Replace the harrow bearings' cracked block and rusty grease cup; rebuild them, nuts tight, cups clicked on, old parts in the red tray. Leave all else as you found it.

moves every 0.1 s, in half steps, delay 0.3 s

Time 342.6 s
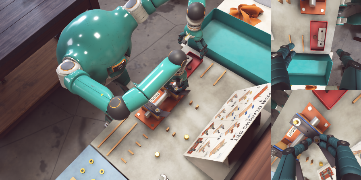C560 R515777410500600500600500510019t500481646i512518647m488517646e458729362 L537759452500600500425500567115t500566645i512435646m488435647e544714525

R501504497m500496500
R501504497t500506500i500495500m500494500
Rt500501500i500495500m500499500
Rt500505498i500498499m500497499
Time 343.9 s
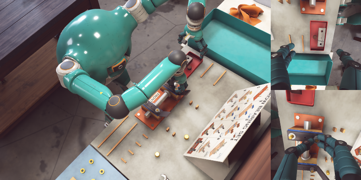C560 R515778410500600500574500433007t500488645i512512646m488511646e457726362 L536759452500600500425500567115t500566645i512435646m488435647e544714525

R501498497500610500500
R501500497500610500500
R501498497500610500500
R501498497501610502500e496478506
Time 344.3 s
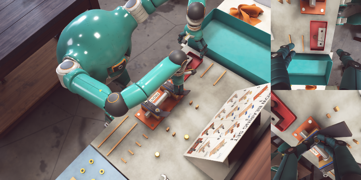C560 R515778410500600500501500400007t500487645i512512646m488510646e456722363 L536759452500600500425500567115t500566645i512435647m488435647e544714525

R501498497501610502500
R501498496501610502500
R501498496500610500500
R499498498500608500500
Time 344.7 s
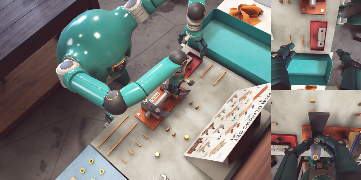C560 R516778410500600500428500431007t500487645i512512646m488510646e456719364 L537759452500600500425500567115t500566645i512435647m488435647e544714525

R499498498501610502500e494474508
R499498498501610502500
R499498498501608502500 L500500500
R497498499501610502500
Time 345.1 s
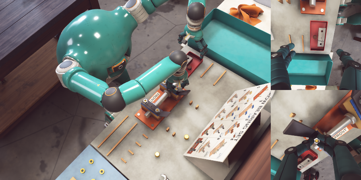C560 R516778410500600500400500506007t500487645i512512646m488510646e455715365 L537759452500600500425500567115t500566645i512435647m488435647e544713525

R497496499501612502500
R498496501500610500500
R498496501500610500500e492470515
R499496503501610502500
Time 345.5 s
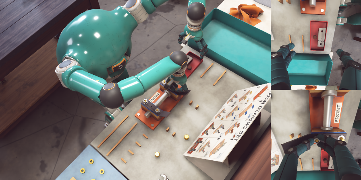C560 R516778409500600500436500577007t500487645i512512646m488511646e454710367 L537759452500600500425500567115t500566645i512435646m488435647e544713525

R501496502503608501500
R501496502502602499500
R501496502500566500500
hold
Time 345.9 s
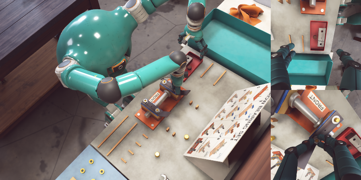C560 R515778409499600500512500599007t500487645i512512646m488510646e452705370 L537759452500600500425500567115t500566645i512435646m488435647e544714525

hold
hold
R501496504t500506498i500496499m500497499
R501494504500496500500t500499500i500499500m500499500
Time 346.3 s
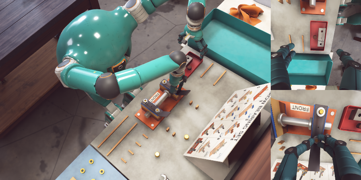C560 R515779409499600500550501587007t500487645i512512646m488510646e452703371 L537759452500600500425500567115t500566645i512435647m488435647e544714525

R501490504500488500500t500499500i500502500m500502500
R501488504499474498500t500498500i500503500m500503500
R500492500499438498500t500498499i500505500m500505500
R499496498500402500500t500496499m500505500
R501500497500386500500m500504500e506524485
